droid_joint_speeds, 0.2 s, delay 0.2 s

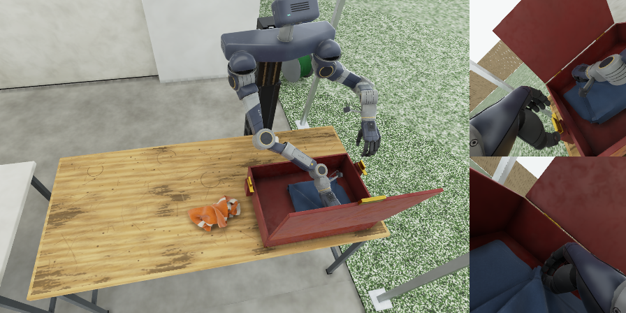R joints -13 57 -83 34 -8 -41 94, 684 85 36, 42 4 -91, 90 7 42, 1, tips 14 40 124, 21 56 125, 4 56 125, -13 52 122, -28 54 110. L joints 76 61 -74 118 53 -74 20, 476 266 251, 14 -2 -99, -97 19 -15, 56, tips 15 -11 124, 21 -82 126, 4 -82 125, -13 -83 122, -28 -85 109. Torso joints 612. Base. Camera 1092 -559 1262, -57 19 -80, 28 96 3

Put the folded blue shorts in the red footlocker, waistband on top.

[-0.03, 0.01, 0.01, -0.04, 0.01, 0.02, 0.00, 0.97, 0.000, 0.000, 0.000, 0.000, 0.000, 0.000, 0.000, 0.000, 0.000, 0.000, 0.000, 0.000, 0.000, 0.000, 0.000, 0.01, 0.00, 0.00, 0.00, 0.00, 0.00, -0.01, 0.41, 0.000, 0.000, 0.000, 0.000, 0.000, 0.000, 0.000, 0.000, 0.000, 0.000, 0.000, 0.000, 0.000, 0.000, 0.000, 0.000, 0.000, 0.000, 0.00]
